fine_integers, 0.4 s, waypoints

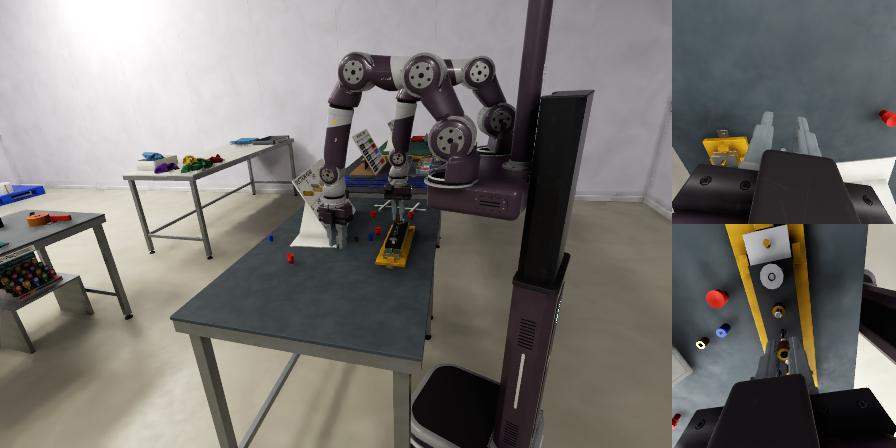R 338 -44 108, 0 0 -100, -94 -35 0, 15. L 376 275 122, 0 0 -100, 100 9 0, 27. Base. Camera -249 1032 569, 59 -72 -36, -79 -61 -7
33821,-4412,10845,25790,-17930,66,1467,37556,27550,12234,21121,23201,-15,2694,0,0,0

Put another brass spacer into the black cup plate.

33811,-4279,10313,25809,-17954,31,36,37590,27513,12226,21126,23206,-6,2694,1,0,3
